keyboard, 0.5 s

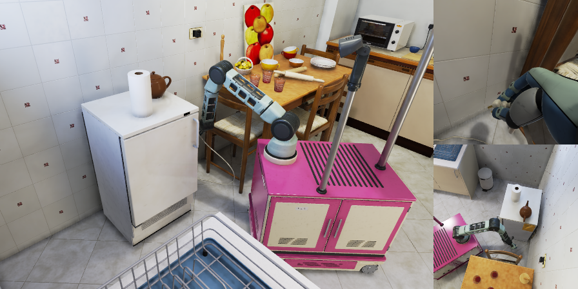R -103 1121 1891, -47 87 12, 15 -5 99, 6, tips 16 30 104, 17 48 106, 6 47 106, -10 36 100, -23 41 92. Camera 1606, 3 54 84, 100 -5 0

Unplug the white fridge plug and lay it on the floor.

> d5 f130 s6 k3 q4 l3 x6 thumb 0 2 -1 index 0 -1 0 middle 0 1 1
